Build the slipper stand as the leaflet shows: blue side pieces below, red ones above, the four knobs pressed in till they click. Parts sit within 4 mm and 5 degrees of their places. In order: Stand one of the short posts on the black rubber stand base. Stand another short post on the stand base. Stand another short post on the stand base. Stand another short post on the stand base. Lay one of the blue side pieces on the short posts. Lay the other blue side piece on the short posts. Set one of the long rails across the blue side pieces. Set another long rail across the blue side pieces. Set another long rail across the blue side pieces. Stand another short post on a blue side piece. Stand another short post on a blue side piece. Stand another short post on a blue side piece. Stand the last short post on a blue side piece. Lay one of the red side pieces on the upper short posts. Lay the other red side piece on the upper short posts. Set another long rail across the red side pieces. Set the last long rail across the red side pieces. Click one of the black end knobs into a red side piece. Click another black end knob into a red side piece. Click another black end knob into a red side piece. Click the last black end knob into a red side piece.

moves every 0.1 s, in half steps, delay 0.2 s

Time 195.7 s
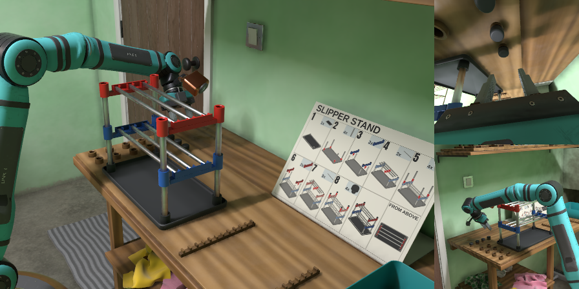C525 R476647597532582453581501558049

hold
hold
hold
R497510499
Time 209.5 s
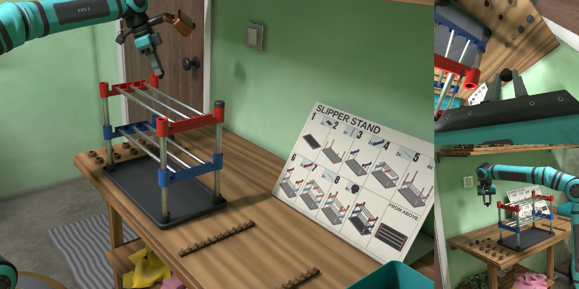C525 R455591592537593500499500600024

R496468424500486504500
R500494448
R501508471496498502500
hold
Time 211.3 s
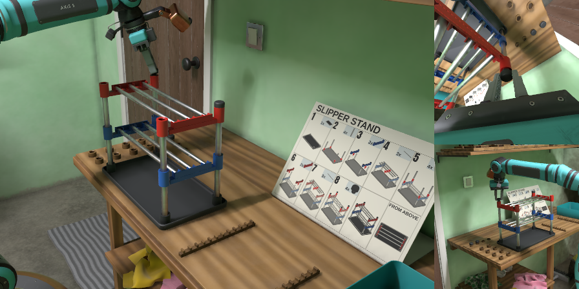C525 R454589577534594504490500599024

R499510498
R502514499
R502518499
R502518499
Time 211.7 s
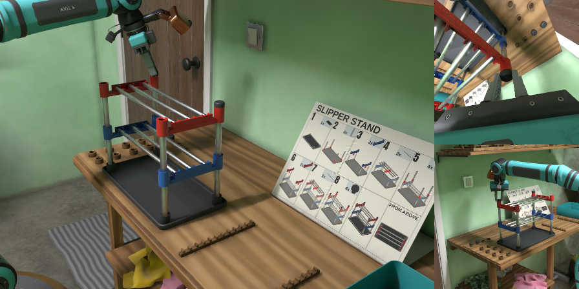C525 R454590577534594504490499599024

hold
hold
R500508500
R500502500499500503525
R500500500
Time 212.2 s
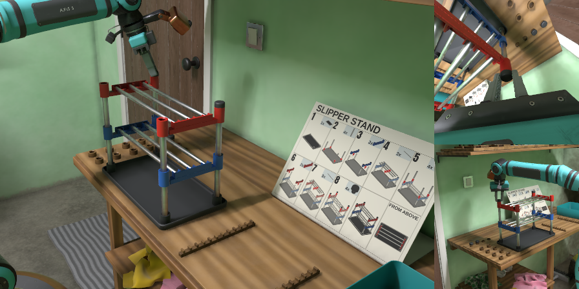C525 R454591577534594504490499599024

R499496498500500500500
hold
R497494497
R499484498
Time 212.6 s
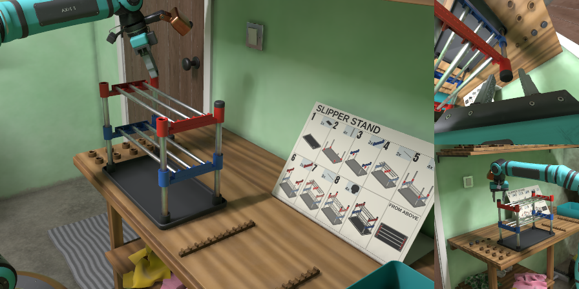C525 R455591577534594504490500599049

R497472499
R489458509
R478456525500498500490
R467470549499496503500
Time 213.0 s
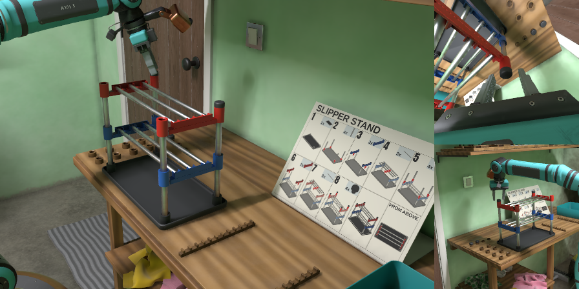C525 R454587578534594504490499599049

R461492571500494504500
R468526583499494509500
R480554587499496513500
R500578581499498518500
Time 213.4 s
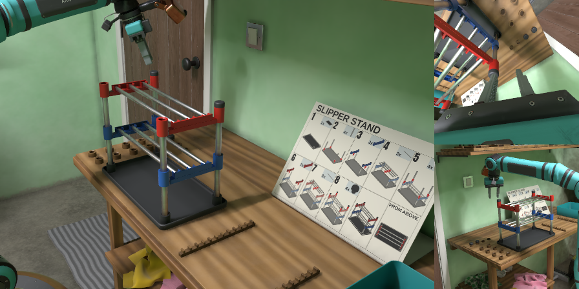C525 R448585590532595504487500599039

R515590570500498520500
R523596560500500520500
R528600551498502520500
R532602545498502520500
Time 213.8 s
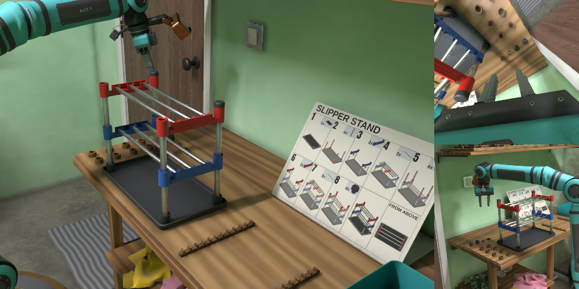C525 R450601604520598504486499599039

R535604542498502520500
R535604535499502518500
R531606532498504516500
R527608528499504513500
